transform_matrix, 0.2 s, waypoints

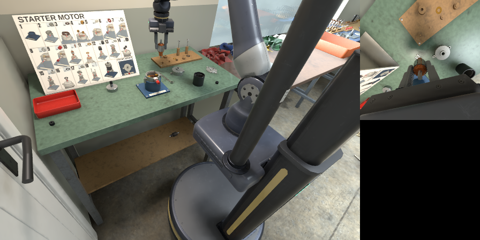R 583 104 989, 0 0 -100, -32 -95 0, 34. Base. Camera -227 519 1353, 59 -43 -69, -51 -85 9
matrix: 0.948 -0.318 -0.001 0.583 -0.318 -0.948 -0.001 0.104 -0.001 0.001 -1.000 0.989; gripper: 0.034
base: 0.000 0.000 0.000

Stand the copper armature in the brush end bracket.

matrix: 0.976 -0.216 -0.009 0.534 -0.216 -0.976 0.005 0.142 -0.010 -0.003 -1.000 0.998; gripper: 0.028
